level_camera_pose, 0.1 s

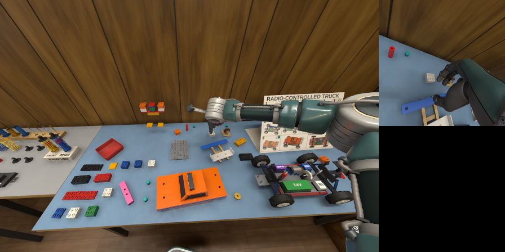R 114 449 470, 1 100 3, 31 -3 95, 29, tips 15 25 124, 24 69 125, 6 68 125, -10 40 66, -21 39 59. Base. Camera 1390, 0 68 74, 100 0 0
R529612368501600503531497595029t500500500i500500500m500500500r500500500l500500500 B500500500

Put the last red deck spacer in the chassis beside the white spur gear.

R518614376501600504517496599029
